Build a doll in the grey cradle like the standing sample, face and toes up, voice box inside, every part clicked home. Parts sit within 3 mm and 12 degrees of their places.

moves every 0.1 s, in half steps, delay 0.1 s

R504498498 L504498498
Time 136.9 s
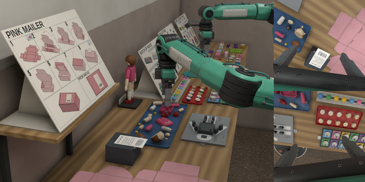C520 R586626732499600500498500600110e679573742 L529635591500600500501500400110e575593511

B501496498
B504484492
B507469484
R500504509 L500500509 B510456477
B511448473
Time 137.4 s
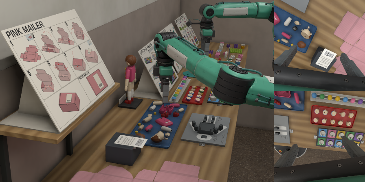C520 R589626746499600501502499600110e683573754 L526635608500600501497501400110e569593527

B512444471
B512446472
B510454476
B507467482
B504482490
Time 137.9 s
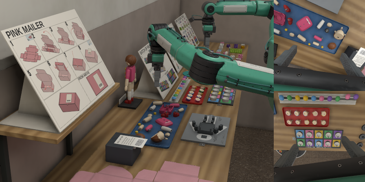C520 R598627782499600500511500599110e692573779 L523635650501600499488499401110e559593563

hold
hold
hold
hold
hold
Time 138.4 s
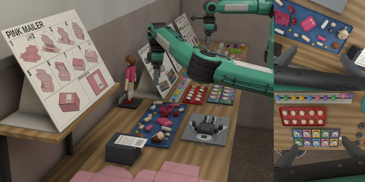C520 R599626782499600501511500599110e693573780 L523635650500600500488500401110e558593565

hold
hold
hold
R503498498
R503502501498500501500
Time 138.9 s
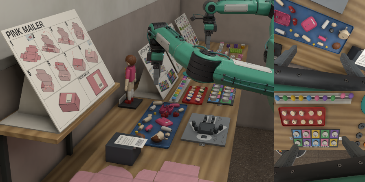C520 R599626782499600500511500599110e693573780 L523635651500600500488500401110e558593565

R502508499
R503512498496498501500
R504518495492498503500e500532514
R502524496491496504500e502542518
R500532493491496504500e500546519
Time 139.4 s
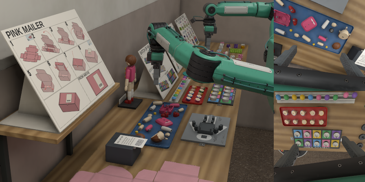C520 R599631782498600495510505599110e694578782 L523635651500600500488500401110e558593565

R498536489489494505500e499550520 L502498499
R495542484486492504500e497556521
R490546478484490505500e493562522
R483548471484488505500e484568523
R476548463484486508500e477574523
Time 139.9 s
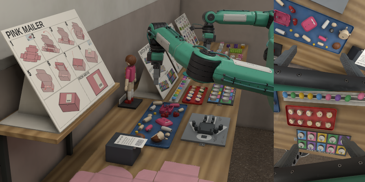C520 R597642778494598482502518598110e693593787 L523635651500600500488500401110e558593565

R470550455484482508500e471576521
R464548445484480508500e456574520
R458546437486476507500e446574519
R453540425486474507500e438566515
R449534419488472508500
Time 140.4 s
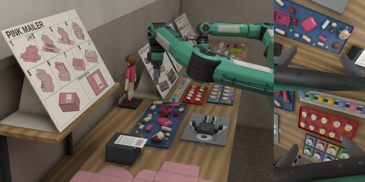C520 R586655764493594466481532593110e682611792 L523635651500600500488500401110e558593565

R449530412489470509500e425556509
R447520405492466510500e416544503 Le501500504
R447512401494464509500e406530499
R444504393498460511500e393518494
R448500393502460511500e395504490
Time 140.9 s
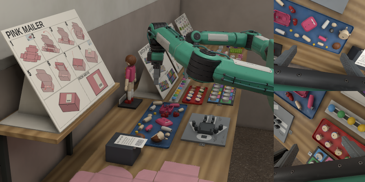C520 R572661739497591459451535580110e660621792 L523635651500600500488500401110e558593565

R459496405506464508500e405494486
R466490408508464509500e407486482
R469486413508464509500e409474478
R474486421511466509500e415462472 Le499502506
R480484429515468509500e420452469
